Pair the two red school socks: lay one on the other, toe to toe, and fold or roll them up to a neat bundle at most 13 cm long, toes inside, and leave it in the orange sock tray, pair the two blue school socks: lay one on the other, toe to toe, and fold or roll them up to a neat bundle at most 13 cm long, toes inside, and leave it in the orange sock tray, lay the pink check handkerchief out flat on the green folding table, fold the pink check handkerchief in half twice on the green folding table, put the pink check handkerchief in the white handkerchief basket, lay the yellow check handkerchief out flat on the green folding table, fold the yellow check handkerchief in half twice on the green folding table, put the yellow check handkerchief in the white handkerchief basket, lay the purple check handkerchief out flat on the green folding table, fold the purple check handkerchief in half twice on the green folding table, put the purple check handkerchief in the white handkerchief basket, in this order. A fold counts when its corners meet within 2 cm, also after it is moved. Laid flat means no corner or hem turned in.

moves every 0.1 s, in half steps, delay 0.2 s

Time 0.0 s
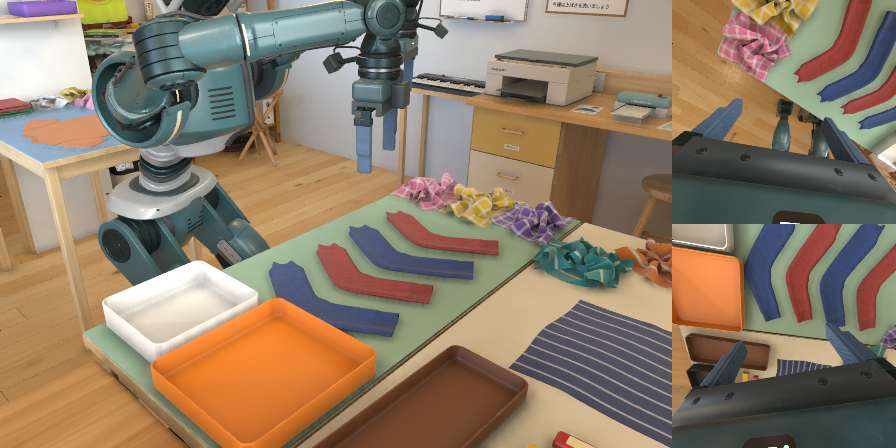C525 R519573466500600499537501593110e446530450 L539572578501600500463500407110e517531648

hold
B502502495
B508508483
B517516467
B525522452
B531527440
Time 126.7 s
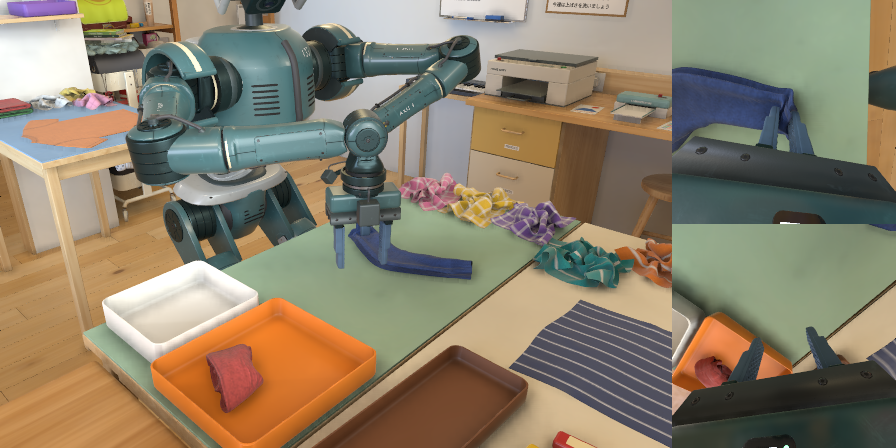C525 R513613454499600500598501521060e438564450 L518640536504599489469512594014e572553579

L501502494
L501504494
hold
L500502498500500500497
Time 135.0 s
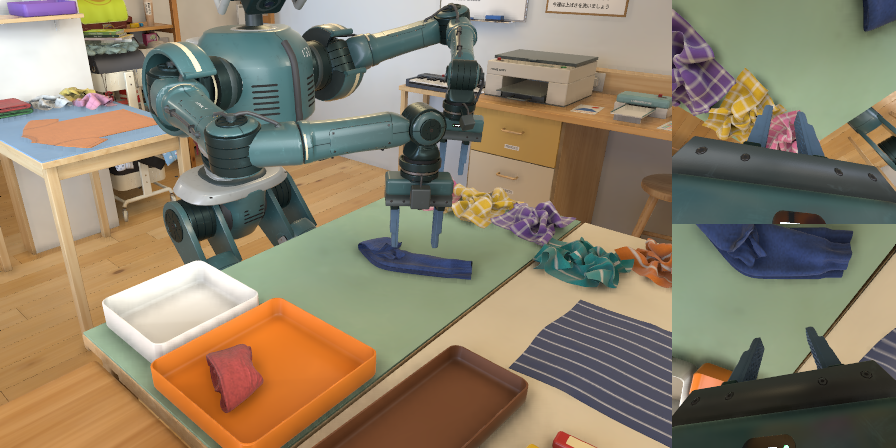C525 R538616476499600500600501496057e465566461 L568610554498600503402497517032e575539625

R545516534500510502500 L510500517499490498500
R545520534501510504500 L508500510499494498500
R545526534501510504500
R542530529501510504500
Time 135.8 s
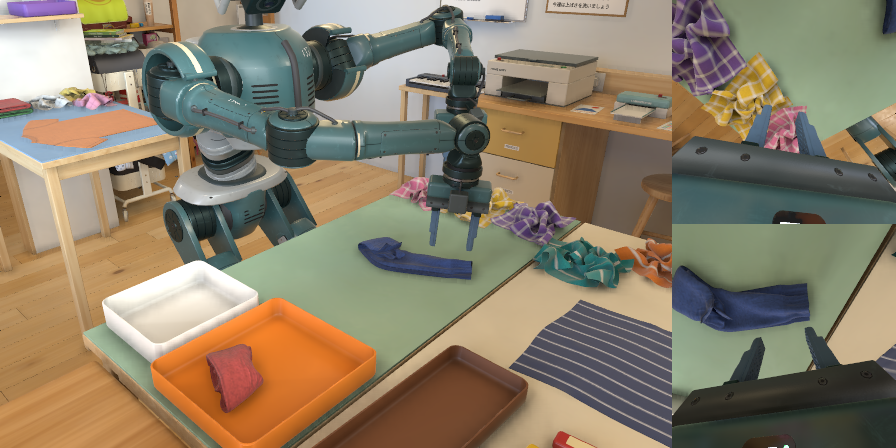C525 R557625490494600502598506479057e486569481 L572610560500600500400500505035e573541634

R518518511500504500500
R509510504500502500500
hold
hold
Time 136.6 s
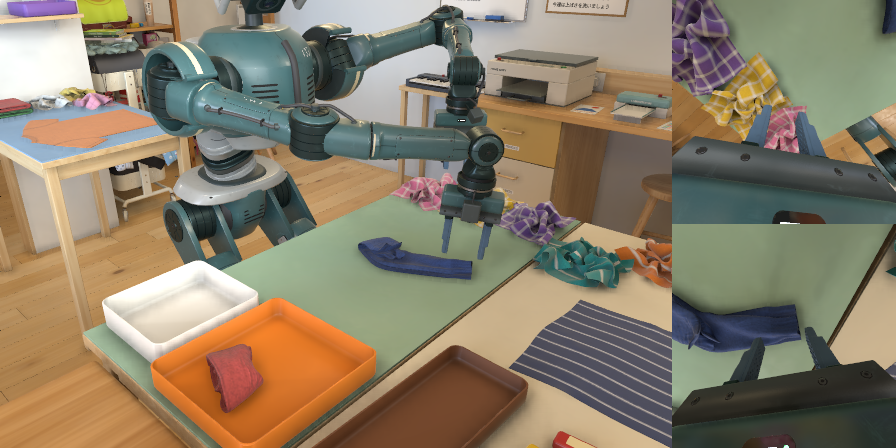C525 R563630494492600502597508476057e493570494 L572610560500600500400500505035e573541634

R501522502
R500522500
R500522500
R500520500
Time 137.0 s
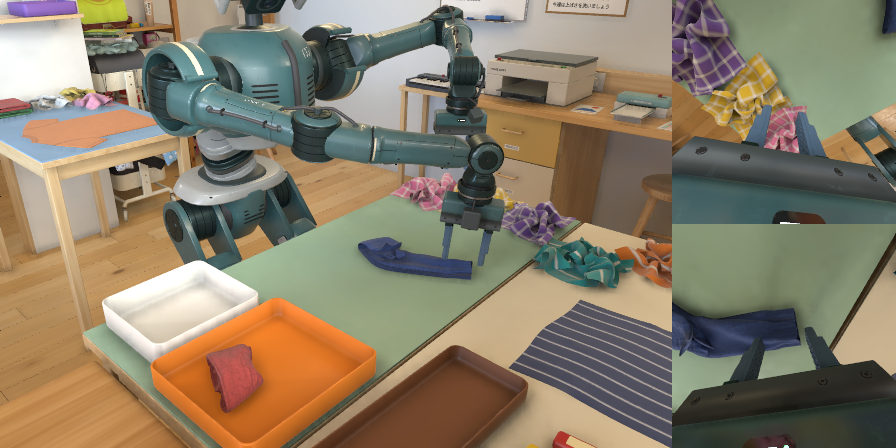C525 R564635495492600502597508476057e493572496 L572610560500600500400500505035e573541634

R502516500
R500514500500500500495
R498508501
R496502501500500502490
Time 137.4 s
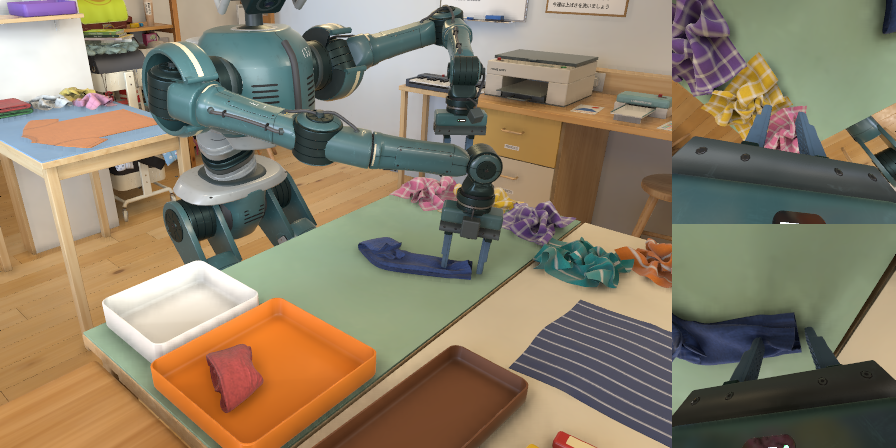C525 R564639495492600502597508476057e494574498 L572610560500600500400500505035e573541634

R494502500
R496502501502500500494 L500500500
R494502500
R496502501500500502495
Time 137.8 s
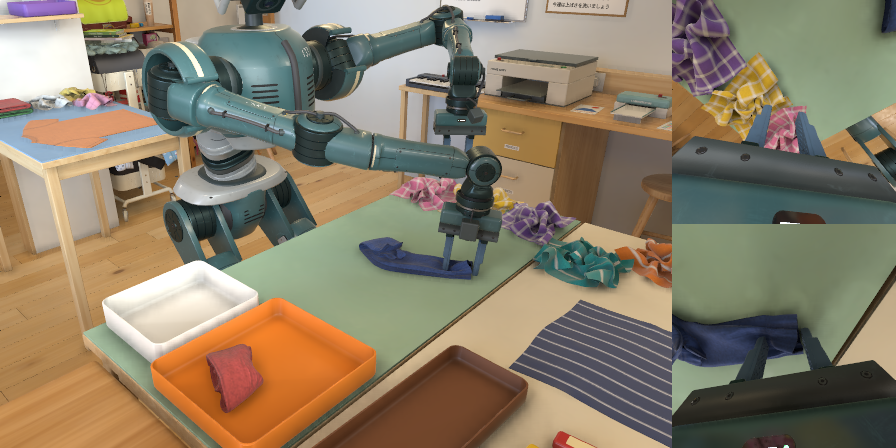C525 R563640495491600502597509476047e494574498 L572610560500600500400500505035e573541634

R496502501
R496502501500500500495
R494504500502500500500
R496502501
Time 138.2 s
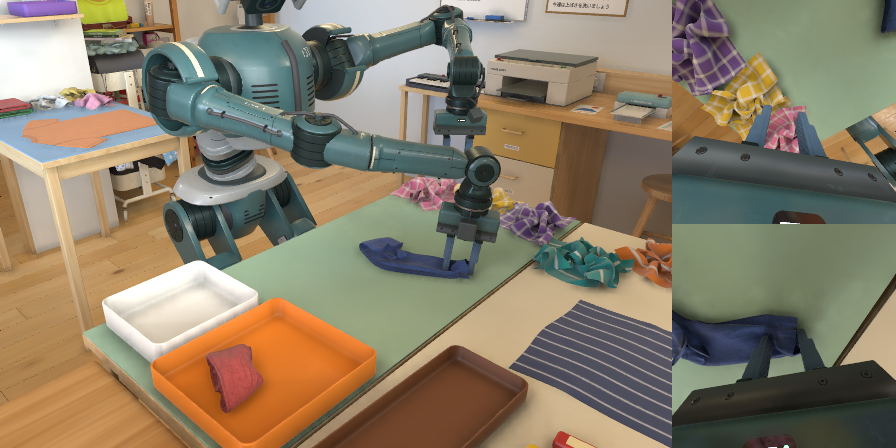C525 R562640495490599502596510476036e493574496 L572610560500600500400500505035e573541634

R498502501 L500500500
hold
hold
hold
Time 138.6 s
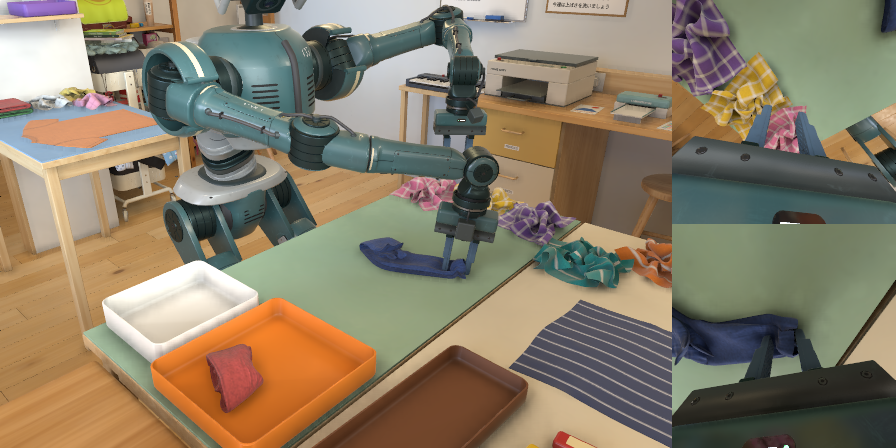C525 R561640495490599503596511476031e492575494 L572610560500600500400500505035e573541634

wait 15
R498504501500500502494
R495504503500500502490
R493502502500500502500
R494504500501500502492
R493504502
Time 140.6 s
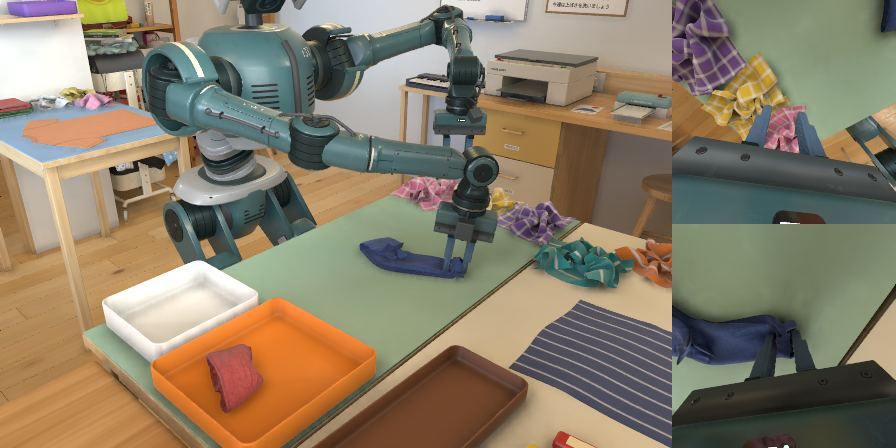C525 R561640495489599503596511476023e492575494 L571610560500600500400500505035e573541634

R493504502500500502495
R494504500
R494504500501500502496
R493506502
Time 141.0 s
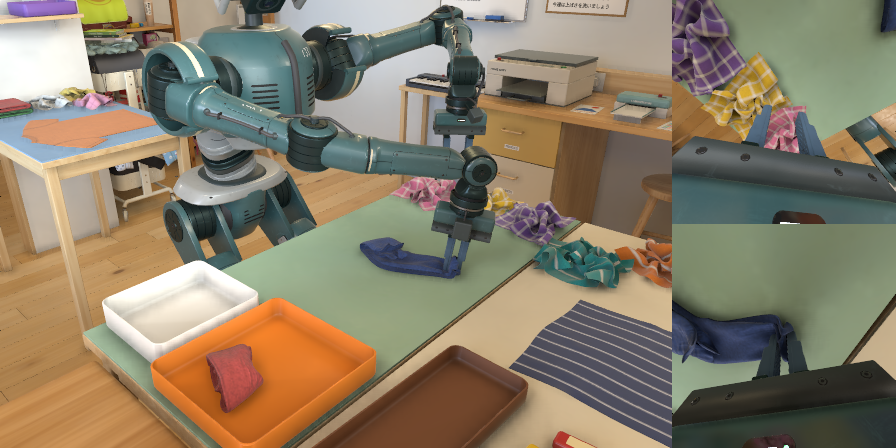C525 R559640496487599503596513476011e492575493 L571610560500600500400500505035e573541634

R493506502
hold
hold
hold
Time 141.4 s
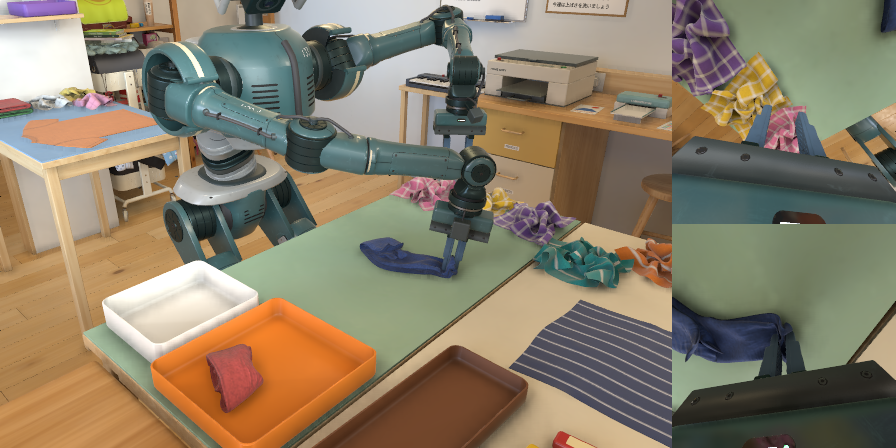C525 R558640496487599503596514476008e491575492 L571610560500600500400500505035e573541634

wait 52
R496498501500502500500
R494488500500504500500
R496480501499504498500
R495474503499504496500
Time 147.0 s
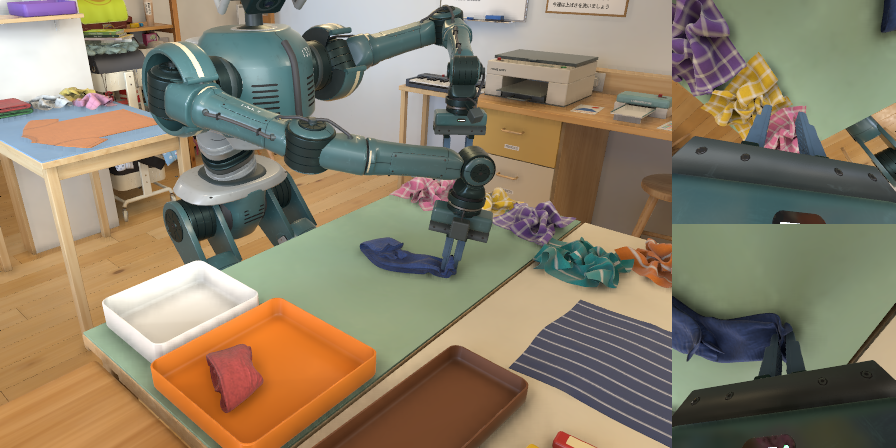C525 R558640496486599503596514476008e490575491 L571610560500600500400500505035e573541634

R491470502499506496500
R489468501499506496500
R489470503497508495500
R484472504497512495500
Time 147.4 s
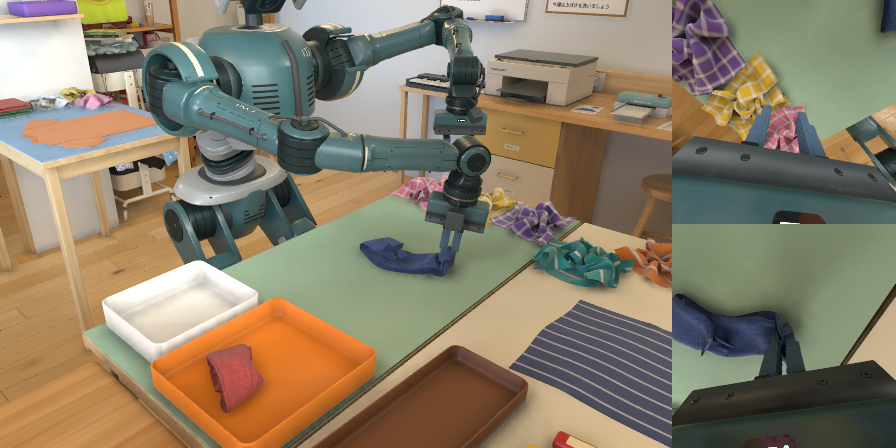C525 R556634496489599503595511472007e488573485 L572610560500600500400500505035e573541634

R480474505499516496500
R476474504499518496500
R474474506499518496500
R471476507499520496500e472502470
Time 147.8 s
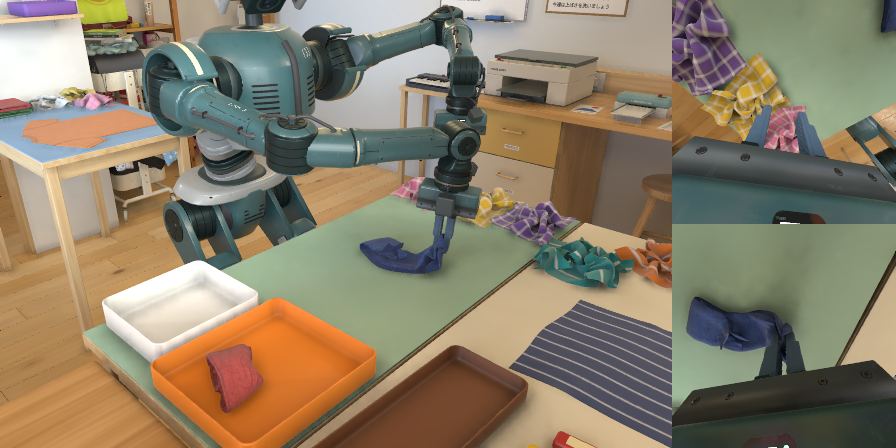C525 R553628497493600502593507463007e483571478 L572610560500600500400500505035e573541634

R471482509499520496500e477506476
R472488512499518498500
R475492510497518497500
R477496511495518495500
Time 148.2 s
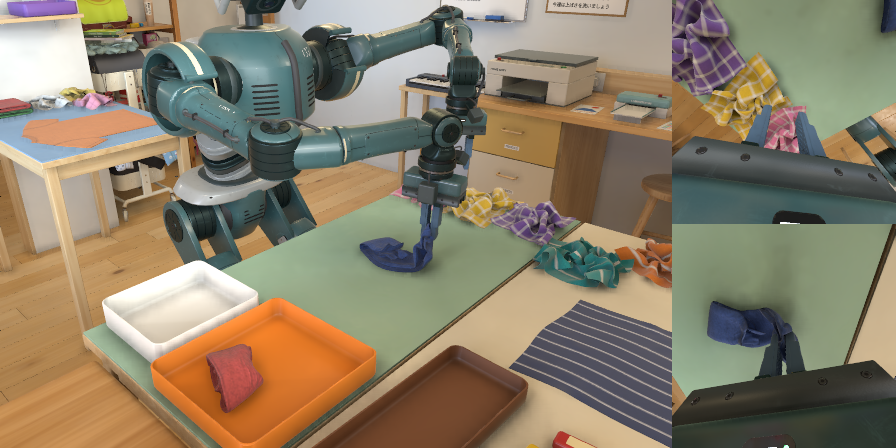C525 R547623499497600501587503450007e477571472 L572610560500600500400500505035e573541634

R478498513494516492500
R480500514491514494500
R483502512489514493500
R483502512489516493500
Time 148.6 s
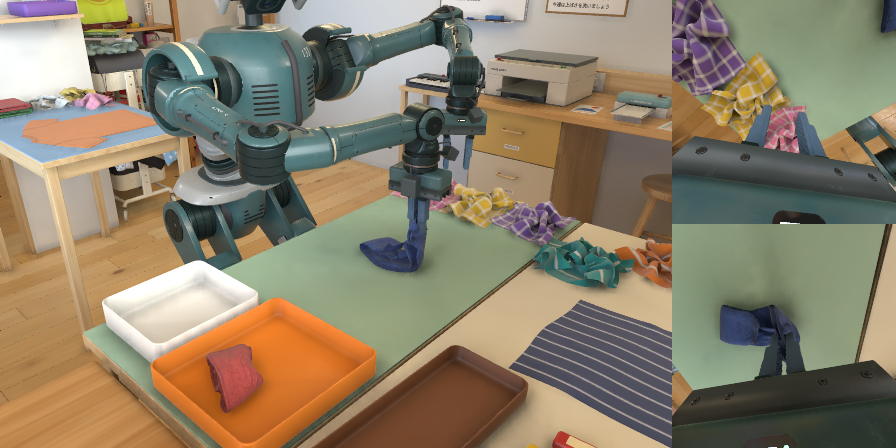C525 R541622501502600498579497439007e473572468 L572610560500600500400500505035e573541634

R483502512490516491500
R483502512490514491500
R483502512491514494500
R482502514491514494500
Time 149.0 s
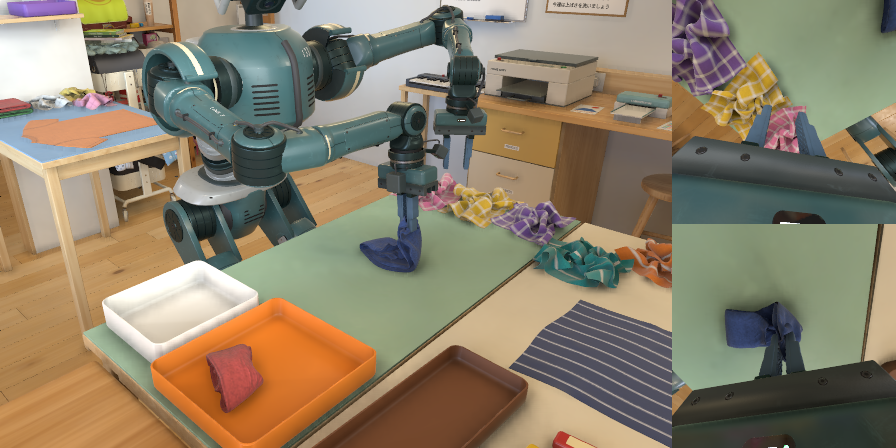C525 R538622504507599489571487431007e472572467 L572610560500600500400500505035e573541634

R482502516489514493500
R482504516489514493500
R481506518490514491500
R483506518488512489500
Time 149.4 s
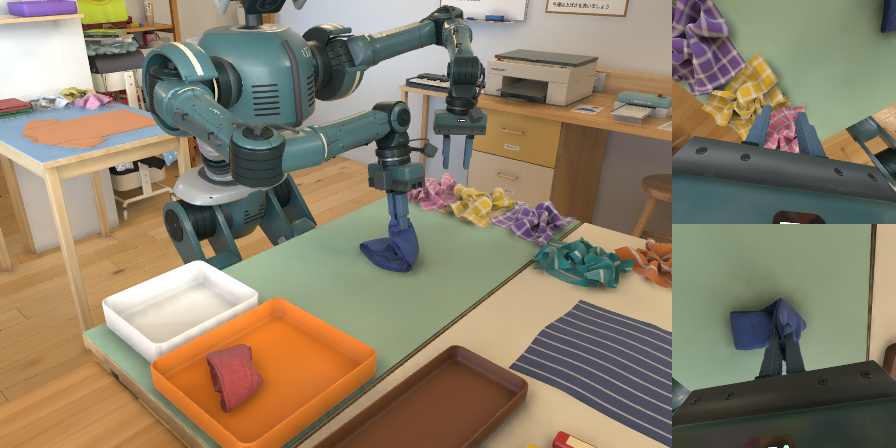C525 R534622507511598481563478425007e471572467 L572610560500600500400500505035e573541634

R482510520488510491500
R484516523490510491500
R486520521490510491500
R486520521492508492500
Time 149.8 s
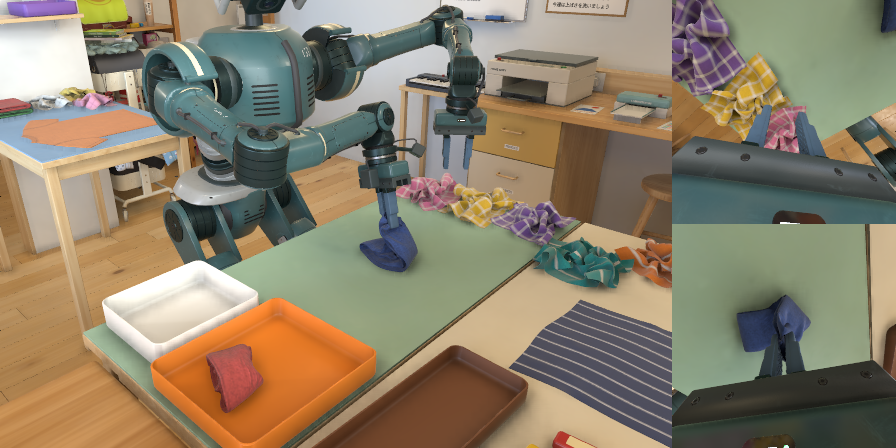C525 R530623510516595473555468422007e473573468 L572610560500600500400500505035e573541634

R487516519492506492500
R490514516494506492500e512500511
R492514515495504495500e514488510
R496510509497504497500e512490509
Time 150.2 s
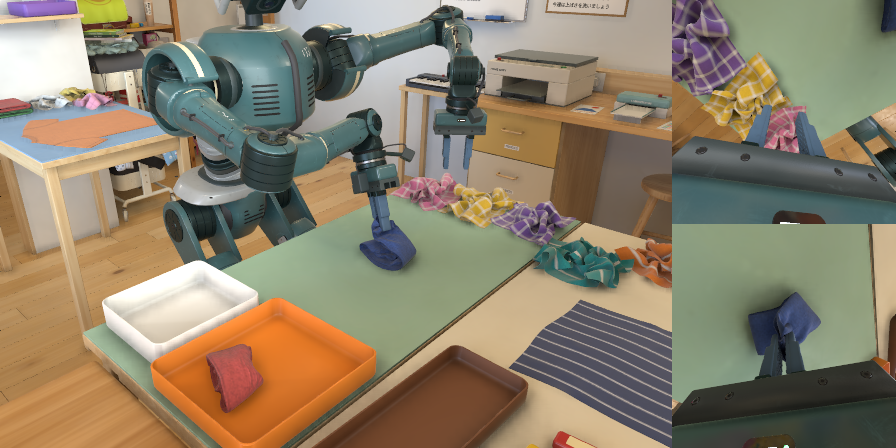C525 R527628515521591464546459422007e475576471 L572610560500600500400500505035e573541634

R497506505e507496506
hold
hold
hold
